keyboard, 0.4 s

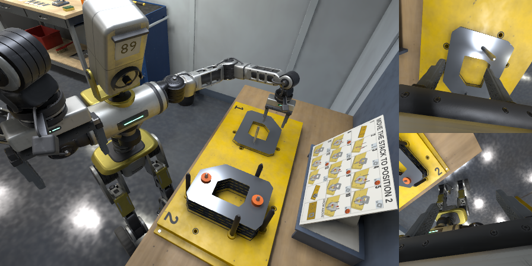R -224 348 260, 0 100 0, -74 0 -68, 110. L 362 658 750, -3 100 -5, -91 0 41, 74. Base. Camera 814, 3 70 71, 100 -4 0

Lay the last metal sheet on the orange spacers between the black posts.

L> d41 f4 w35 i2 e2 l1 x2
